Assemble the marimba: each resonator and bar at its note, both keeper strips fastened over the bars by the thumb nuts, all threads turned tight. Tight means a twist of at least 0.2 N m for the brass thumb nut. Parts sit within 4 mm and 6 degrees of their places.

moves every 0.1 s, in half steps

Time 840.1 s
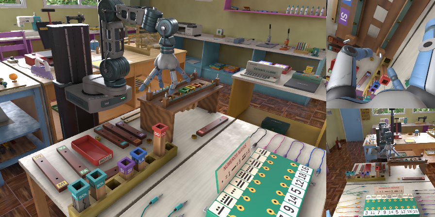C525 R508590490502600502551500414060t500460657i624500638m500540657r376500638e445513526

R448516399
R449522400
R449526400
R447528401499502502500
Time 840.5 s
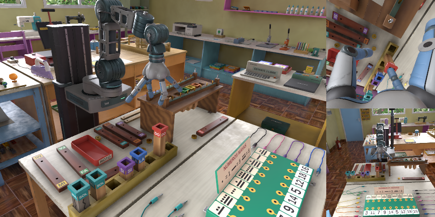C525 R497594469502600502551500414060t500460657i624500638m500540657r376500638e444513517

R447528401
R447528401
R449526400497500501500
R448526402
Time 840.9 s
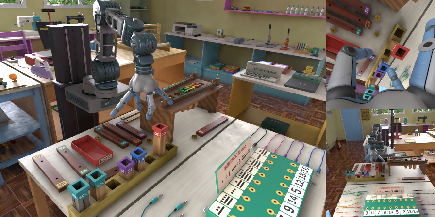C525 R486600448501600501550501414060t500460657i624500638m500540657r376500638e445515505

R448528402
R448528399497502501500
R448528399
R447528401
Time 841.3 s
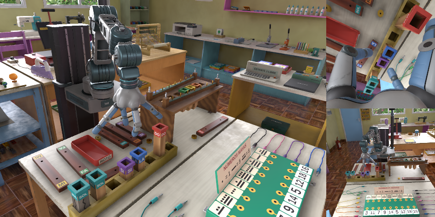C525 R475606427501600501550500413060t500460657i624500638m500540657r376500638e444519490

R447526401
R448526402
R448528402
R449528400497502501500
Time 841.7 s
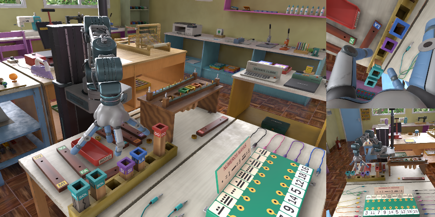C525 R464612406500600501550501413060t500460657i624500638m500540657r376500638e441528473

R450526403
R455524413
R464520430
R481512460
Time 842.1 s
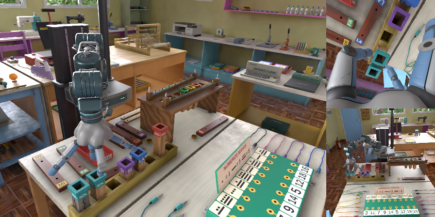C525 R455617389500600501549500413060t500460657i624500638m500540657r376500638e438541459

hold
R503498499
hold
hold
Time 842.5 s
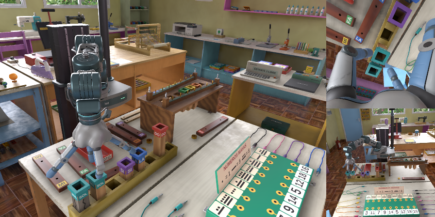C525 R455617388500600500549500413060t500460657i624500638m500540657r376500638e438543458

R500512500
R500524500
R500532500
R500532500500498500500
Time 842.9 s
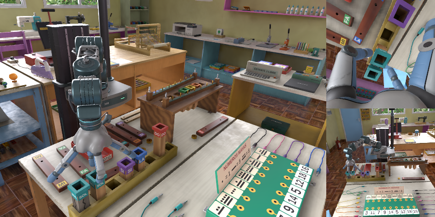C525 R455622388500600500549500413060t500460657i624500638m500540657r376500638e438543457

R500528500
R500522500
R500512500
hold
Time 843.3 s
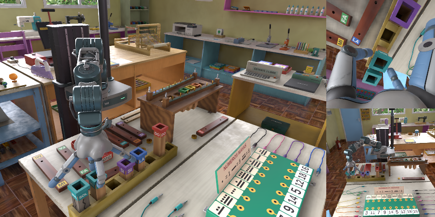C525 R455626388500600500550500413060t500460657i624500638m500540657r376500638e438545457

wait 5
R499500502
hold
hold
hold
Rt500505500m500495500
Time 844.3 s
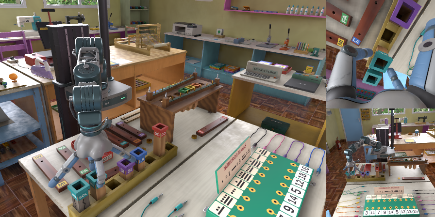C525 R455626389500600500550500413060t500461657i624500638m500540657r376500638e438544457

hold
Rt500505500m500495500
Rt500505500m500495500
Rt500505500m500495500
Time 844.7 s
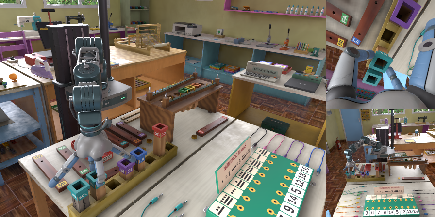C525 R455626389500600500550500413048t500467658i624500638m500534658r376500638e438544457

Rt500501500m500499500
Rt500503499i499500501m500494498r501500501
Rt500507497i495500505m500488495r504500504
Rt500510496i493500506m500484494r507500506
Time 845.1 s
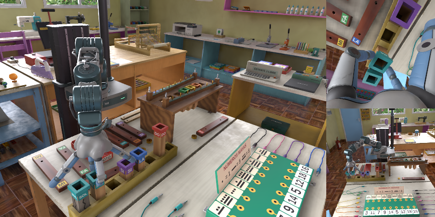C525 R455626389500600500550500413044t500469657i621500641m500532657r378500640e438544457

Ri493500506r507500506
Rt500509497i493500505m500485495r507500505
Ri493500505r507500505
Ri493500505r507500505
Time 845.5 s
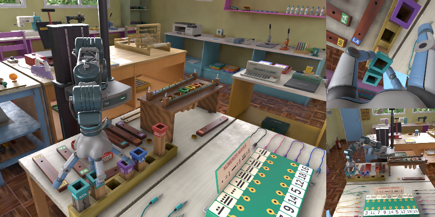C525 R455626388500600500550500413044t500469657i613500647m500532657r386500647e438544457

Ri493500505r507500505
Ri493500505r507500505
R500494500i493500504r507500504
R500470500
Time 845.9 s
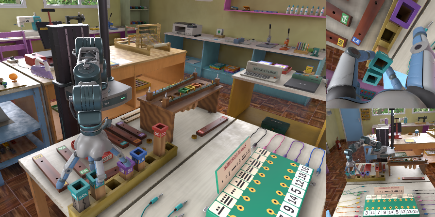C525 R455625388500600500550500413044t500469657i604500653m500532657r395500652e438544457

R500442500r504500502
R503414507i496500502r505500502
R507400516
R518400532i496500502r505500502
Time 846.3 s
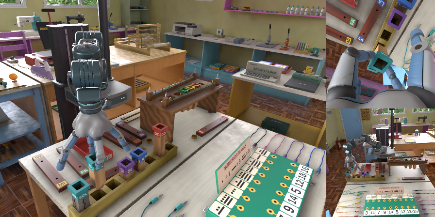C525 R456607391500600499550499413044t500469657i601500655m500532657r400500655e438540460

R526408549
R534420566502498501500
R538428578
R541442585
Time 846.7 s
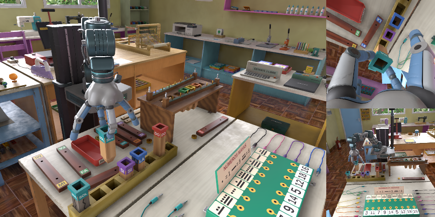C525 R463590405500600499551499414044t500469657i599500655m500532657r402500655e440529472

R545452590502498501500
R546458592
R548460594
R546460592500498500500
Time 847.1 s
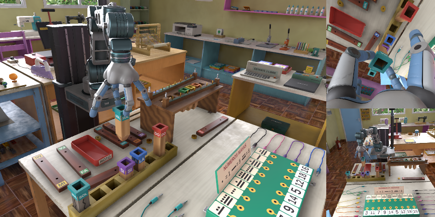C525 R473581424500600499552500414043t500469657i599500655m500532657r402500655e442519488

R546460592e497476564
R548460594503496499500e496482559
R546460592
R546460592
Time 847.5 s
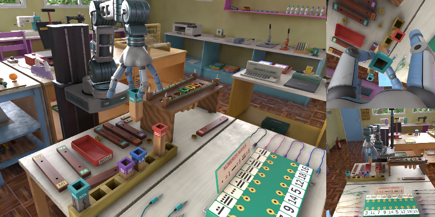C525 R482573444500600500553499415043t500469657i599500655m500531657r402500655e442515502

R548460594502498501500
R546460592
R547462591500498500500
R546460592500498500500
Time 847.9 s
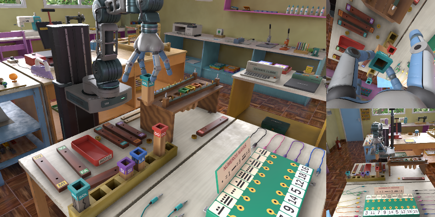C525 R492565463500600499554499416043t500469657i599500655m500531657r402500655e442513513

R546460592502496501500
R548460594
R549462592
R548464594501498498500
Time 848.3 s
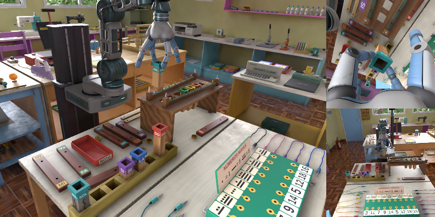C525 R502556483500600500555500417043t500469657i599500655m500531657r402500655e445513521

R548468594
R548484596500496500500
R548504596
R546528592
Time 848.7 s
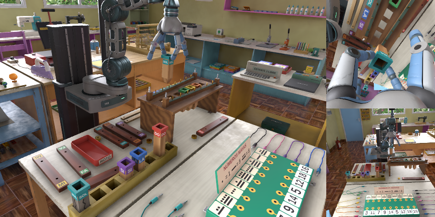C525 R512555503500600499557499418043t500469657i599500655m500531657r402500655e448513528

R544544589503498499500
R543552586
R543554586500498500500
R541556585500498500500
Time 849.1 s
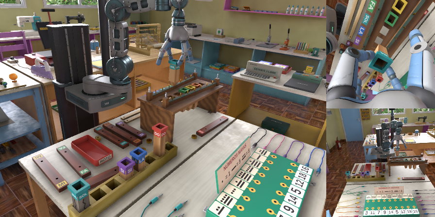C525 R521566522499600500558500418043t500469657i599500655m500531657r402500655e451513535

R542558580501498498500
R534558566501498498500
R526550552
R513530529
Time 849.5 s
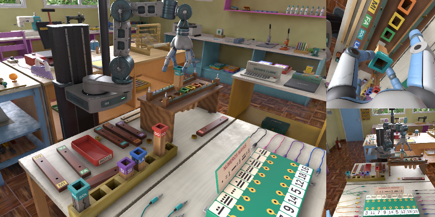C525 R527577535500600500559500419043t500469657i599500655m500531657r402500655e455513539

R504510509
hold
hold
hold
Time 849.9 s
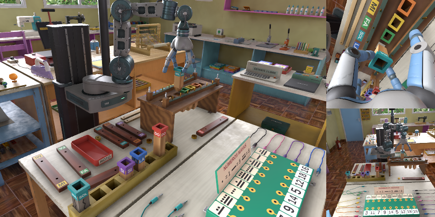C525 R527577535500600500559500419043t500469657i599500655m500531657r402500655e455513539

hold
hold
R501498498
hold
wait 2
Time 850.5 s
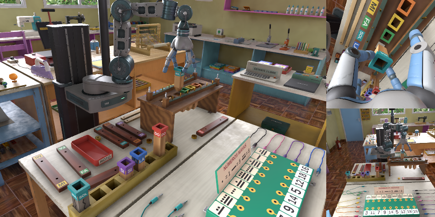C525 R528577535500600500559500419043t500469657i599500655m500531657r402500655e456513539

R499514497
R499530494
R498538496
R498542499
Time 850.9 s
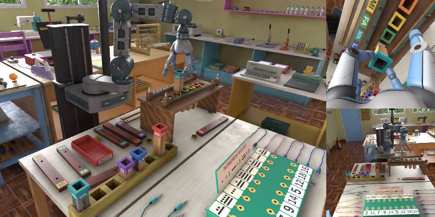C525 R527582535500600500559500419043t500469657i599500655m500531657r402500655e456513539

R498544499
R498548499501500498500
R498560499502502497500
R498572499503504495500
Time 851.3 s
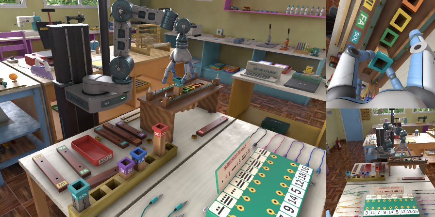C525 R527593535501600501558500419043t500469657i599500655m500532657r402500655e456513538

R498574499503506495500
R499564502503506495500
R499548502
R500530500501502498500
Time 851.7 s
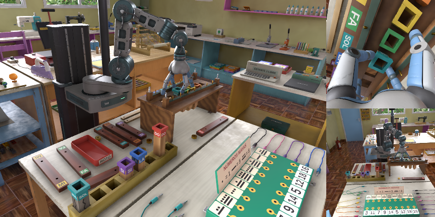C525 R527607535503600503555500417043t500469657i599500655m500531657r402500655e459513538

R500514500
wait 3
Rt500504498m500492497
Rt500499500m500499500
Rt500498500m500502500
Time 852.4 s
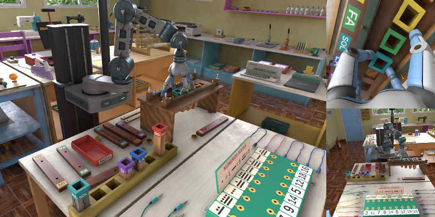C525 R527609535504600503555500417046t500467657i599500655m500532657r402500655e459513538

Rt500496500m500504500
Rm500504500
Ri502500499r498500499
Rt500499500i512500493m500502500r488500494
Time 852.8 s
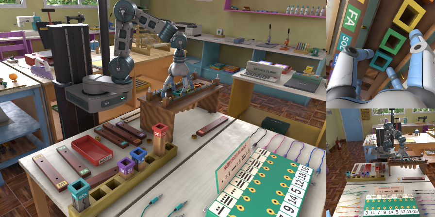C525 R527609535504600503555500417053t500464657i600500655m500536657r401500655e459513538

Rt500499500i516500490r482500489
Ri516500489m500501500r485500491
Ri514500489m500501500r487500491
Rt500499501i510500492r491500493
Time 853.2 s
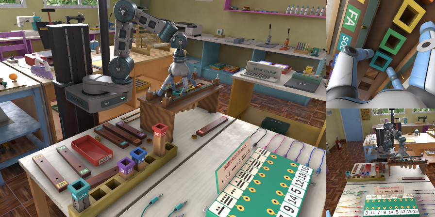C525 R527609535504600503555500417055t500463657i618500642m500537657r382500644e459513538

Ri507500495r492500494
Ri504500497
R499494497t500498500m500502500r497500497
R496462488
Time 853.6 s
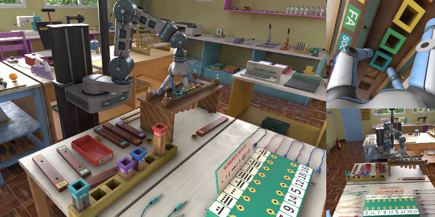C525 R527608534504600503555501417058t500461658i624500638m500538657r376500638e459513538

R488428474m500502500
R476422447500502500500
R466434422
R459454404499502502500e464500468
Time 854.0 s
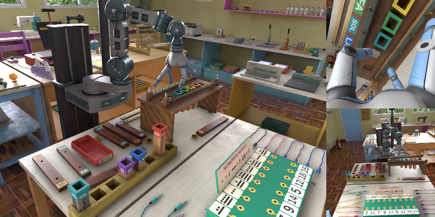C525 R522593522504600503554500416060t500460658i624500638m500540657r376500638e451513535

R456470397
R455482394499502502500
R455486394499502502500
R454496393
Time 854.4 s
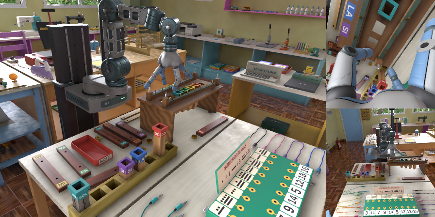C525 R512589500504600502554500416060t500460658i624500638m500540658r376500638e445513528

R454506393499502502500
R455514394
R456520397498502503500
R454524396
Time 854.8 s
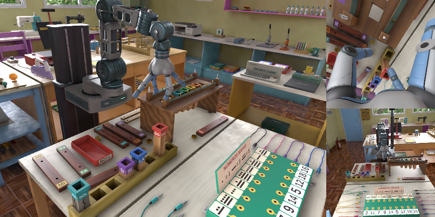C525 R503592477502600502553501415060t500460658i624500638m500540658r376500638e445513520

R456526397497502501500
R456528397497502501500
R456528397497502501500
R456528397499502502500
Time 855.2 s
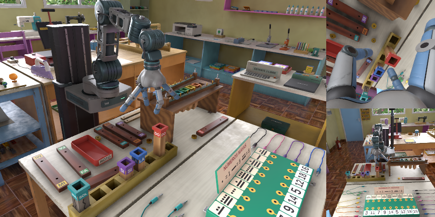C525 R494598456502600502552501415060t500460658i624500638m500540658r376500638e446514508

R456528397
R454528396497502501500
R456528397497502501500
R456528397497502501500
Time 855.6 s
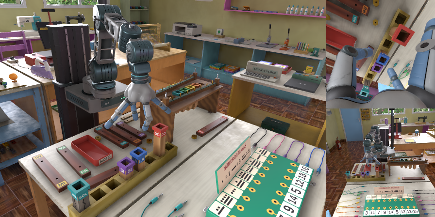C525 R484604434501600501551501414060t500460658i624500638m500540658r376500638e447518494

R457532400497502501500
R461550412497502501500
R468568426497502501500
R477574443
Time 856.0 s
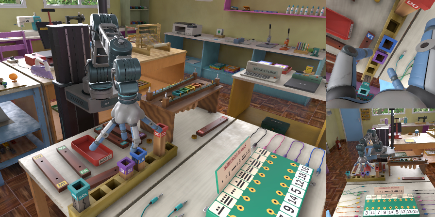C525 R476615416500600501550501413060t500460658i624500638m500540658r376500638e447526478

R485568460
R494542480
R499514494
hold
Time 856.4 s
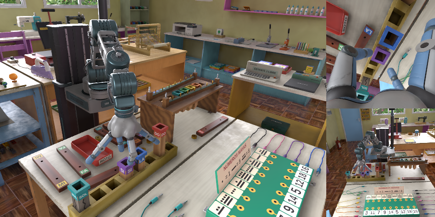C525 R475623412500600500550500413060t500460658i624500638m500540658r376500638e447530473

hold
hold
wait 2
R502500501
hold
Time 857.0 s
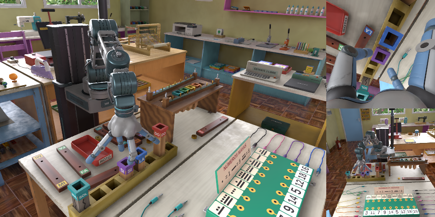C525 R475623412500600500550500413060t500460658i624500638m500540658r376500638e447530473

hold
hold
R499512502
R499526502
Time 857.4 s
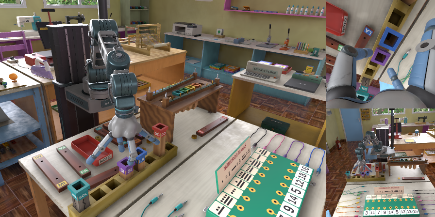C525 R475624412500600500550500413060t500460658i624500638m500540658r376500638e448530473

R498532499
R498532499
R499528502
R499522502
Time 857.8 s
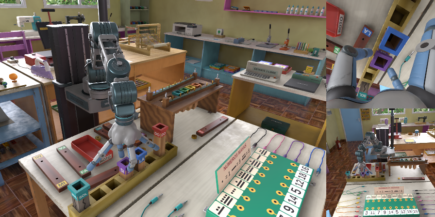C525 R475631412500600500550500413060t500460658i624500638m500540658r376500638e448532471

R500512500
hold
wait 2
Rt500505500m500495500
hold
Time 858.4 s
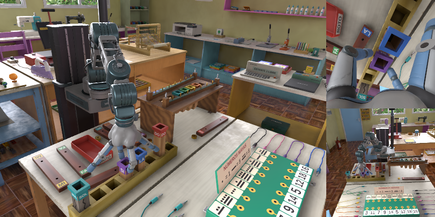C525 R475632412500600500550500413056t500463658i624500638m500538657r376500638e449533470

Rt500505500m500495500
Rt500505500m500495500
Rt500505500m500495500
Rt500501500m500498500
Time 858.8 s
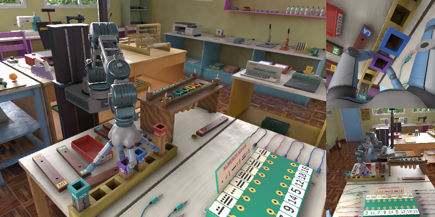C525 R475632412500600500550500413047t500468658i624500638m500534658r376500638e449533470

Rt500504498m500494498r501500501
Rt500507497i496500503m500488496r504500503
Rt500510496i493500506m500484494r507500506
Rr507500506
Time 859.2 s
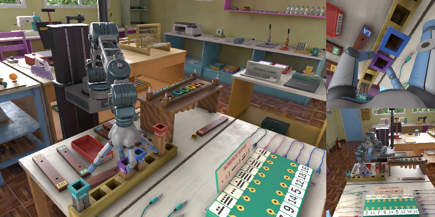C525 R475632412500600500550500413044t500469657i619500642m500532657r381500642e449533470

Rt500510497i493500505m500484494r507500505
Ri493500505r507500505
Ri493500505r507500505
Ri493500505r507500505
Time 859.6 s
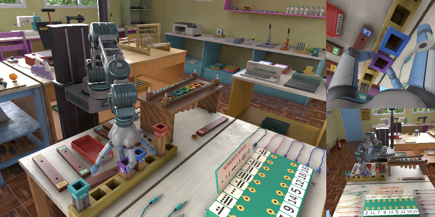C525 R475632412500600500550500413043t500469657i612500648m500532657r389500648e449533470

Ri493500505r507500505
R500496500i493500504r507500504
R500470500i493500504
R502438501
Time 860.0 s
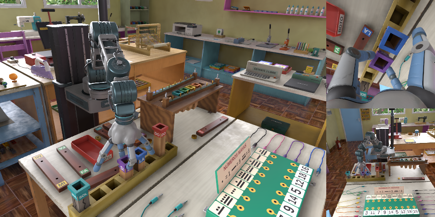C525 R475628412500600500550500413043t500469657i603500653m500532657r397500653e448532471

R502410504i494500503r504500502
R502394508
R504390517r504500502
R510394530502498501500
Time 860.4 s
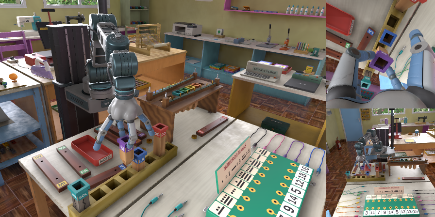C525 R475606415500600500550499413043t500469657i599500655m500532657r400500655e446526478

R521416558
R531438583500496500500i499500501r502500501
R535450599
R533454601502498501500
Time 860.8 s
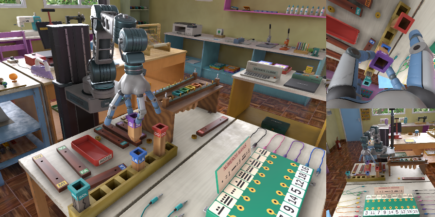C525 R481592432501600499552499414043t500469657i598500656m500532657r402500656e445518492

R533456601502498501500
R535456599502496501500i501500499
R535454602
R533456601502498501500e485490559
